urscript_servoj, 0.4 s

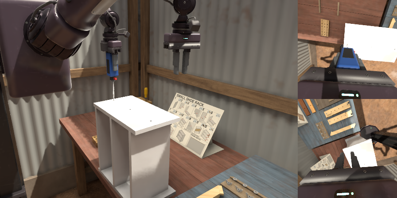R joints 145 48 -130 109 -83 33 -115, 446 -269 572, 0 1 -100, -97 25 0, 20. L joints 140 32 -118 126 -67 33 3, 373 110 533, 2 1 -100, 5 -100 -1, 42. Torso joints 932. Base. Camera -59 -820 711, 54 79 -31, 83 -56 1
servoj([2.5278, 0.8370, -2.2747, 1.8952, -1.4554, 0.5811, -2.0144]) # right
rq_move(208) # right
servoj([2.4492, 0.5659, -2.0668, 2.2017, -1.1614, 0.5720, 0.0497]) # left
rq_move(158) # left
set_torso([0.932])
set_base([0.000, 0.000, 0.0000])

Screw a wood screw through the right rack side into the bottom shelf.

servoj([2.5261, 0.8323, -2.2750, 1.8884, -1.4556, 0.5837, -2.0177]) # right
servoj([2.4252, 0.5712, -2.0823, 2.2126, -1.1399, 0.5342, 0.0439]) # left
rq_move(182) # left
set_torso([0.931])
set_base([0.000, 0.000, -0.0005])
